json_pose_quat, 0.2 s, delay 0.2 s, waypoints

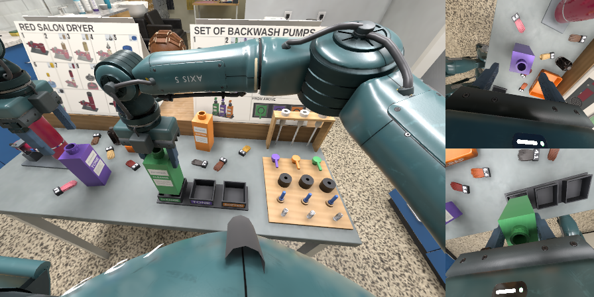R 360 179 148, 1 -1 -100, 0 -100 1, 56. L 385 442 184, 0 0 -100, 99 16 0, 84. Base. Head 5 46. Camera 109 7 467, 69 6 -72, 9 -100 0
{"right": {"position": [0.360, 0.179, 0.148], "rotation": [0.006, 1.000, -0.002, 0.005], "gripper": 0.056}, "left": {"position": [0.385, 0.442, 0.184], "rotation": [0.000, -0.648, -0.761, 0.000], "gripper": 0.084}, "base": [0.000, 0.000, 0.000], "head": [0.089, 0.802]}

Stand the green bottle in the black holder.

{"right": {"position": [0.363, 0.182, 0.113], "rotation": [0.007, 1.000, -0.005, 0.004], "gripper": 0.045}}
